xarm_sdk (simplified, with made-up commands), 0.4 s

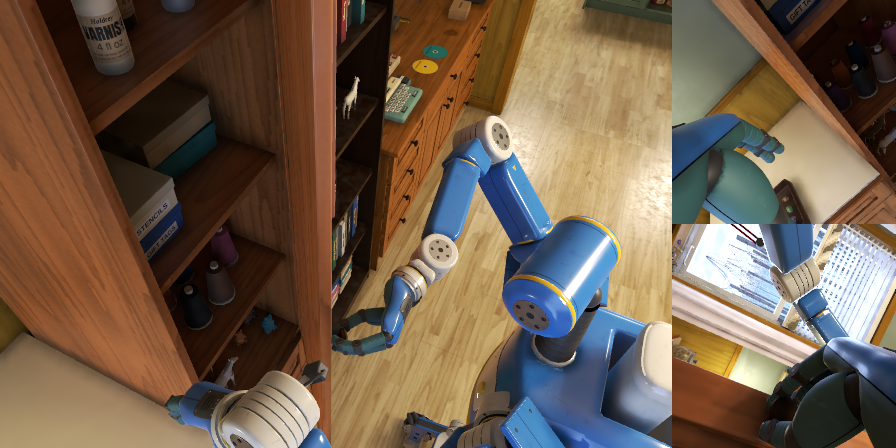R 388 230 1317, 76 61 -21, -56 79 24, 10, tips 16 32 124, 22 56 125, 3 57 124. L 445 453 1384, 0 0 -100, -100 0 0, 96, tips 15 12 123, 21 -106 124, 4 -106 125. Base. Camera 204 612 2079, 30 -59 -75, -89 -46 1
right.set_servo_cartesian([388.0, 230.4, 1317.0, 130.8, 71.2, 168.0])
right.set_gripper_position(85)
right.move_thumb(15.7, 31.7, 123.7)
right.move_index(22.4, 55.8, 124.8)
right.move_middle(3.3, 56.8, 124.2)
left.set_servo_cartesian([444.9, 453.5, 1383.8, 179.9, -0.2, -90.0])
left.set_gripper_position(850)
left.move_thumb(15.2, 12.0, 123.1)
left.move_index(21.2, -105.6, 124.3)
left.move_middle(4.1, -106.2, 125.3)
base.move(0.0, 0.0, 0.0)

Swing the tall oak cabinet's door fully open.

right.set_servo_cartesian([319.7, 146.3, 1317.0, 137.0, 68.6, 191.4])
right.set_gripper_position(4)
right.move_thumb(19.6, 66.8, 107.2)
right.move_index(19.2, 33.0, 113.5)
right.move_middle(4.7, 43.6, 118.7)
left.set_servo_cartesian([444.7, 452.8, 1384.1, 179.9, 0.0, -90.0])
base.move(0.0, 0.1, 0.0)
